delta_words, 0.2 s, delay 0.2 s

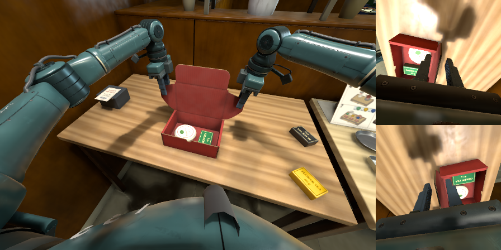R 194 317 431, -13 99 8, -29 4 -96, 30. L -91 322 522, 12 99 -3, 30 0 95, 30. Base. Head 9 46. Camera 504, 0 71 70, 100 0 0

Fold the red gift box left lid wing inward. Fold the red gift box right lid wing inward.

R down 1 tipaway 0 close 30 L right 0 tipaway 0 close 30 B500500500
